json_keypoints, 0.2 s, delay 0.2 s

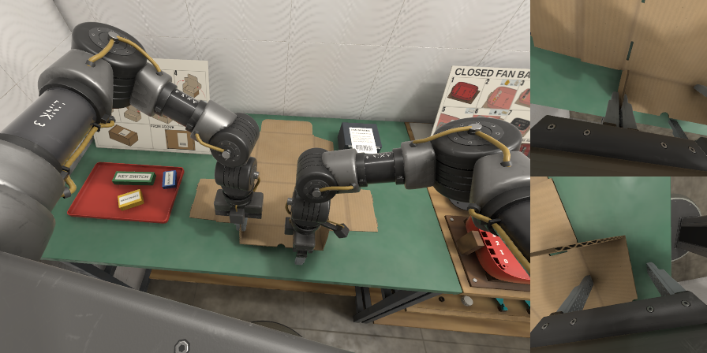R 402 -8 19, 1 0 -100, -99 -16 -1, 95. L 393 151 59, -12 -1 -99, 15 -99 -1, 2. Base. Head 14 54. Camera 118 17 692, 57 14 -81, 24 -97 0
{"right": {"points": [401.4, -8.1, 138.7, 458.8, 1.1, 19.0, 345.2, -16.9, 18.4]}, "left": {"points": [407.3, 151.9, 178.3, 394.8, 139.9, 59.0, 391.4, 161.8, 59.2]}, "base": [0.0, 0.0, 0.000], "head": [0.244, 0.944]}

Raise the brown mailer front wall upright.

{"right": {"points": [415.4, -5.5, 138.3, 455.8, 0.8, 18.4, 375.3, -11.9, 18.3]}, "left": {"points": [466.2, 161.2, 165.7, 414.3, 144.0, 58.4, 411.3, 163.8, 58.5]}, "base": [-0.1, 0.0, 0.000], "head": [0.244, 0.942]}
